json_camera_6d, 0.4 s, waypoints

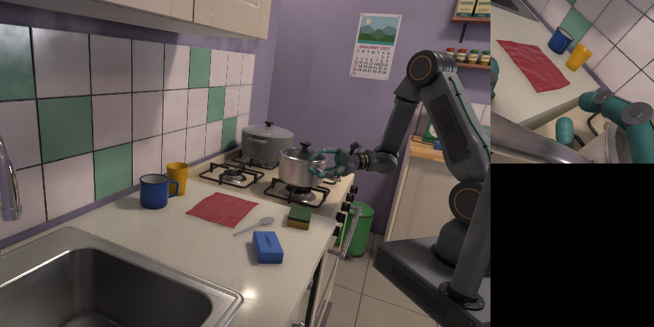R 223 4 1111, -99 7 -13, -15 -42 89, 62, tips 0 -81 147, 14 8 147, -20 2 147. Camera 456, 10 -95 -30
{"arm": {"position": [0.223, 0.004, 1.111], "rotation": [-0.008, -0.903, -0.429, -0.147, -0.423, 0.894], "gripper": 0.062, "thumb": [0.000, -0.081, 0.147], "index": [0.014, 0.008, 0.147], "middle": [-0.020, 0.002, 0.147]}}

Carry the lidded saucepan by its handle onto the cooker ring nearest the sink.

{"arm": {"position": [0.220, 0.018, 1.116], "rotation": [-0.019, -0.921, -0.390, -0.152, -0.383, 0.911], "gripper": 0.046, "thumb": [0.000, -0.082, 0.147], "index": [0.014, 0.008, 0.147], "middle": [0.000, 0.003, 0.141]}}
